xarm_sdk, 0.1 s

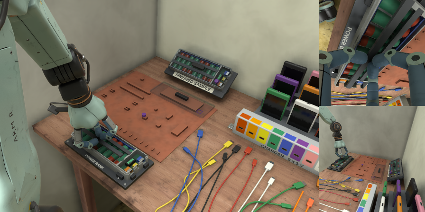R 318 -97 48, 9 -22 -97, 66 -71 22, 7, tips 0 -16 133, 8 6 132, -6 5 133. Camera -254 -161 608, 78 -12 -62, -13 -99 4
arm.set_servo_cartesian([318.5, -96.6, 48.3, 167.0, 4.7, 41.8])
arm.set_gripper_position(39)
arm.move_thumb(0.0, -16.3, 132.9)
arm.move_index(7.7, 5.7, 131.7)
arm.move_middle(-5.8, 5.4, 132.9)

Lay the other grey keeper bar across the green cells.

arm.set_servo_cartesian([318.6, -96.9, 43.3, 165.6, 5.2, 41.7])
arm.set_gripper_position(0)
arm.move_thumb(0.0, -11.5, 130.2)
arm.move_index(6.8, 1.7, 130.2)
arm.move_middle(-4.7, 1.5, 131.3)
